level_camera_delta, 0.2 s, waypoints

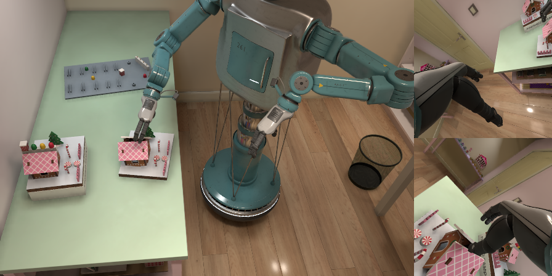R -187 997 933, -29 93 -25, -13 -30 -95, 65, tips 15 7 124, 21 87 125, 4 87 125. L 226 849 776, 0 100 0, 69 0 73, 96, tips 15 12 123, 21 -106 124, 4 -106 125. Base. Camera 1162, 4 73 68, 100 -6 0

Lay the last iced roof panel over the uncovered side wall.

R494506507512494485499t500500500i500500500m500500500 L500500500
